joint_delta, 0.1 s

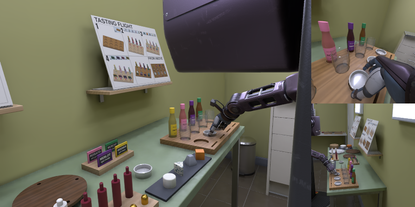R joints 12 54 -31 79 22 -30 93, 516 -399 891, 40 35 -85, 65 -76 0, 41, tips 12 3 105, 13 77 105, 5 38 53, -9 35 47, -18 35 43. Torso joints 813. Base. Camera -114 217 1178, 87 -47 -18, -48 -87 -4

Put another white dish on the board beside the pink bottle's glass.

R458541529575500468529505t500497500i500503500m500498506r500499505l500499503 B500500500
